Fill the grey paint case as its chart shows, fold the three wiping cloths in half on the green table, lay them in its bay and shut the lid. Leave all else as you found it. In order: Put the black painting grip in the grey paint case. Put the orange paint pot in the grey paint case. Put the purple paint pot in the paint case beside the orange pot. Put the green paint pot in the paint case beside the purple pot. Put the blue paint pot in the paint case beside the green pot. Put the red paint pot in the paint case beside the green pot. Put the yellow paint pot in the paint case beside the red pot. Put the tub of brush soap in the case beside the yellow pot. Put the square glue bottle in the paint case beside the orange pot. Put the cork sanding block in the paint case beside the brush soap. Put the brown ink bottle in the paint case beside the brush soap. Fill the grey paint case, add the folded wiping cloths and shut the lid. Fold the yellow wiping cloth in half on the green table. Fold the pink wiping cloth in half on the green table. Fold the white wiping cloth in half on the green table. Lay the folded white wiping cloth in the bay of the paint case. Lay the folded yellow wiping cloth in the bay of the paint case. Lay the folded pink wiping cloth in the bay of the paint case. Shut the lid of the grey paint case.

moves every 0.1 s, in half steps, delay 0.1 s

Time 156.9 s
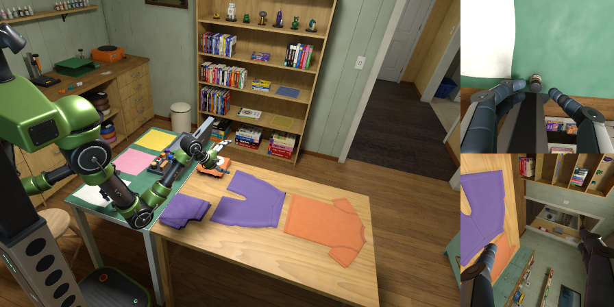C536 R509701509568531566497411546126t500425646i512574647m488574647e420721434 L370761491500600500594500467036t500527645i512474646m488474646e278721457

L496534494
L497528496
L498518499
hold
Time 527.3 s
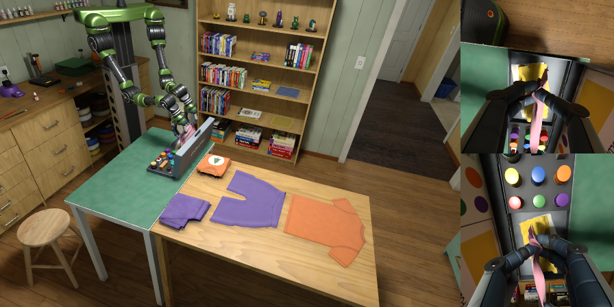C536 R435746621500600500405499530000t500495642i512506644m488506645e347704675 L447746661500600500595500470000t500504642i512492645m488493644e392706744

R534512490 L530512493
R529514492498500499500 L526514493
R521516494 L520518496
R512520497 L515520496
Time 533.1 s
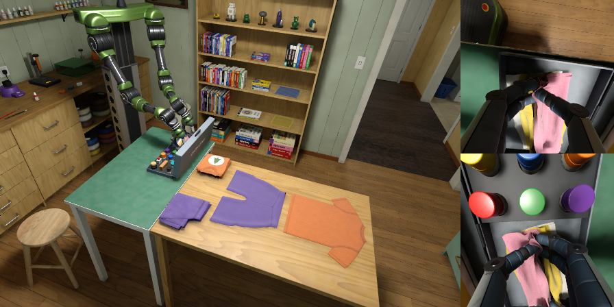C536 R431770621500600500405500530000t500495642i512506644m488506645e344707677 L440771663500600500595500470000t500504642i512492645m488493644e388709747

R494500504498500495500 L493500505498500495500
R491500505497500492500 L491500505497500492500
R488500505497500492500 L490500506497500492500
R488500505497500492500 L491500505496500489500
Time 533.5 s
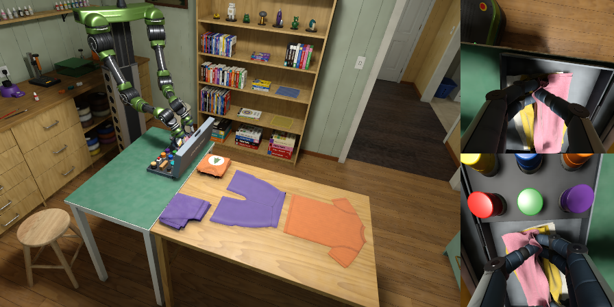C536 R430770622503600499405503530000t500495642i512506644m488506645e342709678 L440771663502600499595497470000t500504642i512492645m488493644e387710748

R489500504497500492500 L491500505
R489502504497500492500 L491502505497500492500
R491500505497500492500 L491502505497500492500
R491500505497500492500 L491500505
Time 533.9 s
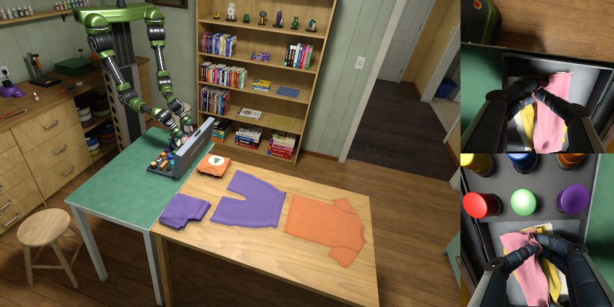C536 R429771622507600497405508530000t500495642i512506644m488506645e338711680 L439771664507600498595493470000t500504642i512492645m488493644e385712750

L494498504498500495500
hold
hold
hold
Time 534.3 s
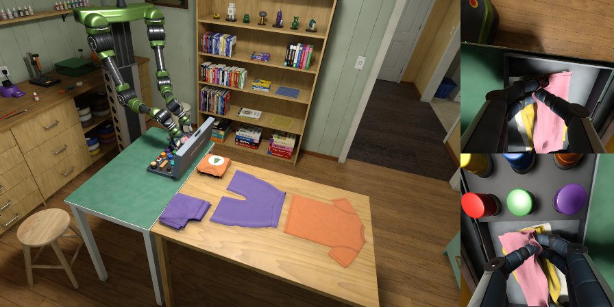C536 R428771622510599496405510530000t500495642i512506644m488506645e336713681 L438771664510599497595490470000t500504642i512492645m488493644e384713752

R496498503 Lt500483490
R494498504t500510495i500492496m500492496 L498498504t500490495i500510496m500509496
R491496505t500495501i500505500m500505500 Lt500504501i500498500m500497500
R490496506t500484503i500514502m500514502 L496496505t500514504i500490502m500489502
R490496506t500482504i500516502m500516502 Lt500516504i500488502m500487502
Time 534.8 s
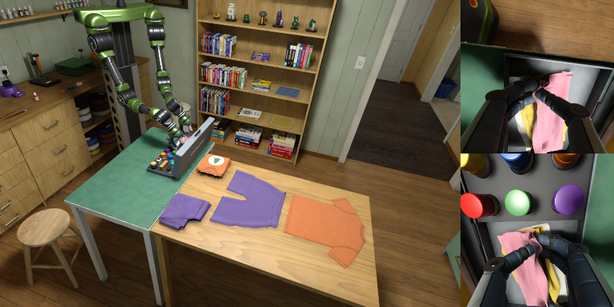C536 R428771623510599496405511530000t500493642i512508644m488508645e336713681 L438771664510599497595490470000t500506642i512491645m488492644e384713752

R490498506i500511502m500512502 Lm500490502
R491496505t500495501m500505501 Lm500496501
R491496505m500501500 L496496503t500501500i500499500
hold
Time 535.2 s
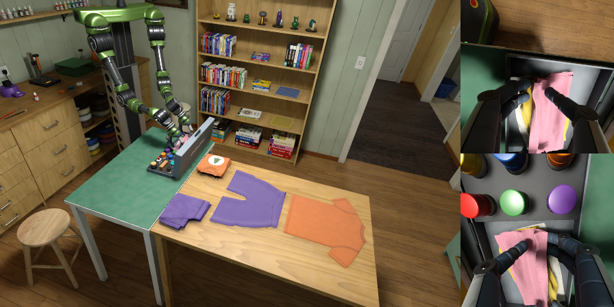C536 R426770623510599496405511530027t500477646i512522647m488522647e334714682 L437771664510599497595490470023t500520646i512481647m488481647e384713752

R494498504
L499498502
hold
hold
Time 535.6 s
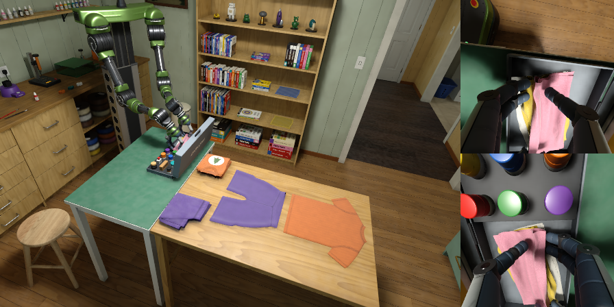C536 R425770623510599496405511530027t500477646i512522647m488521647e334714682 L437771664510599497595490470022t500520646i512481647m488481647e384713752

hold
R499494502 L499494502
R498488504 L499490502
R498482504 L499482502
R498476504 L498476504
R498468504501500503500 L496470503501500503500
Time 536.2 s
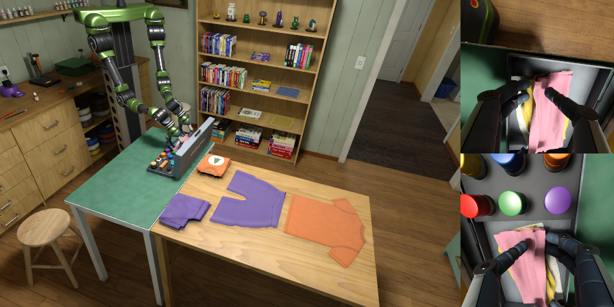C536 R425770623510599496405510530027t500477646i512522647m488521647e333714682 L437770664510599497595490470022t500520646i512481647m488481647e384713752

R496462503502500505500 L496464505502500505500
R496452503503500508500 L494456504503500508500
R496446503502500510500 L494450504502500510500
R496444503504500511500 L491446505504500511500
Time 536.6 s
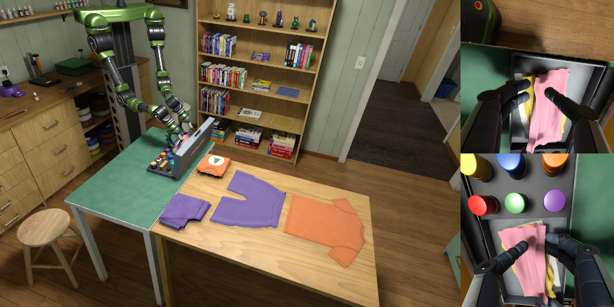C536 R425764624508600497405508530027t500477646i512522647m488521647e334714682 L437765664508600497595492470022t500520646i512481647m488481647e384713752

R499442502504500511500 L493446505504500511500
R496448503504500511500 L493450505504500511500
R496456503503500508500 L494458504503500508500
R496470503 L494472504
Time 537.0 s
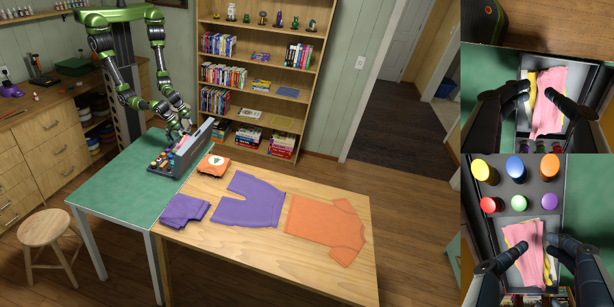C536 R425756624503600499405503530027t500477646i512522647m488521647e337712680 L435757665502600499595497470022t500520646i512481647m488481647e385712751

L496484503
R499492502
hold
hold
